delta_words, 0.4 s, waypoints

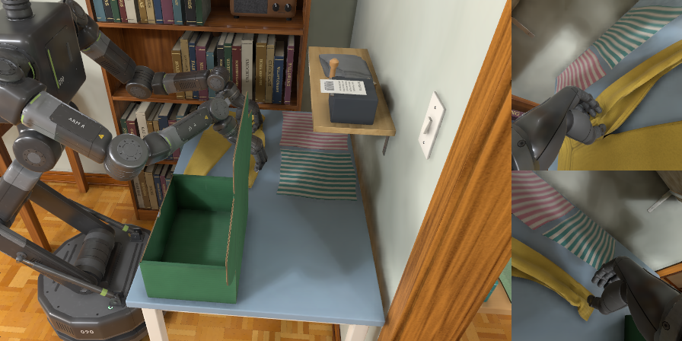R -3 799 1043, 3 100 0, 99 -3 -12, 24, tips 15 27 125, 21 67 126, 4 66 125, -12 67 122, -28 69 110. L -14 840 1312, 3 100 -1, -99 3 11, 22, tips 15 -28 124, 21 -65 126, 4 -66 125, -12 -65 121, -28 -67 109. Base. Camera 1623, 1 62 78, 100 -1 0

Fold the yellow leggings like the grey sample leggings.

R right 0 open 1t500500500i500500500m500500500r500500500l500500500 L right 21 up 41 near 8 tipaway 0 open 2t500501500i500499500m500500500r500498500l500498500 B500500500
